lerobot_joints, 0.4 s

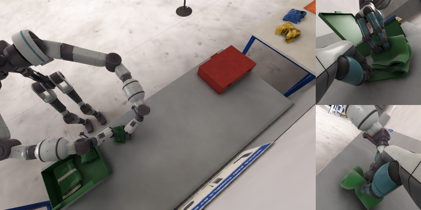R joints 87 9 -87 73 107 -35 -48, 692 310 880, 0 34 -94, 1 94 34, 6, tips 23 36 155, 31 63 155, 6 63 155. L joints 63 55 -54 65 141 -60 -95, 753 382 838, 19 -46 -87, -32 80 -50, 0, tips 19 -67 148, 30 -61 153, 5 -61 154. Torso joints 499. Base. Camera 1156 489 1988, -39 18 -90, 55 83 -7
{"right_j1.pos": 87.1, "right_j2.pos": 9.2, "right_j3.pos": -86.8, "right_j4.pos": 72.6, "right_j5.pos": 107.3, "right_j6.pos": -34.7, "right_j7.pos": -48.0, "right_grip.pos": 5, "right_thumb_x.pos": 22.7, "right_thumb_y.pos": 36.5, "right_thumb_z.pos": 154.5, "right_index_x.pos": 30.7, "right_index_y.pos": 63.0, "right_index_z.pos": 155.1, "right_middle_x.pos": 5.9, "right_middle_y.pos": 63.0, "right_middle_z.pos": 155.4, "left_j1.pos": 62.6, "left_j2.pos": 54.9, "left_j3.pos": -53.6, "left_j4.pos": 65.3, "left_j5.pos": 140.5, "left_j6.pos": -59.7, "left_j7.pos": -94.7, "left_grip.pos": 0, "left_thumb_x.pos": 19.2, "left_thumb_y.pos": -67.4, "left_thumb_z.pos": 147.7, "left_index_x.pos": 29.8, "left_index_y.pos": -61.5, "left_index_z.pos": 153.4, "left_middle_x.pos": 5.4, "left_middle_y.pos": -60.5, "left_middle_z.pos": 154.1, "t1.pos": 499.0, "forward.pos": 0.0, "left.pos": 0.0, "turn_left.pos": 0.0}

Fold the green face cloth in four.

{"right_j1.pos": 85.6, "right_j2.pos": 9.4, "right_j3.pos": -86.3, "right_j4.pos": 72.2, "right_j5.pos": 106.9, "right_j6.pos": -33.2, "right_j7.pos": -48.5, "right_grip.pos": 0, "right_thumb_x.pos": 25.2, "right_thumb_y.pos": 74.7, "right_thumb_z.pos": 140.0, "right_index_x.pos": 28.6, "right_index_y.pos": 39.7, "right_index_z.pos": 144.1, "right_middle_x.pos": 7.2, "right_middle_y.pos": 50.6, "right_middle_z.pos": 148.6, "left_j1.pos": 62.6, "left_j2.pos": 54.8, "left_j3.pos": -53.6, "left_j4.pos": 65.2, "left_j5.pos": 140.5, "left_j6.pos": -59.7, "left_j7.pos": -94.8, "left_grip.pos": 0, "left_thumb_x.pos": 25.3, "left_thumb_y.pos": -82.9, "left_thumb_z.pos": 139.6, "left_index_x.pos": 28.8, "left_index_y.pos": -44.8, "left_index_z.pos": 145.3, "left_middle_x.pos": 7.1, "left_middle_y.pos": -51.0, "left_middle_z.pos": 149.4, "t1.pos": 498.9, "forward.pos": 0.0, "left.pos": -0.1, "turn_left.pos": 0.0}
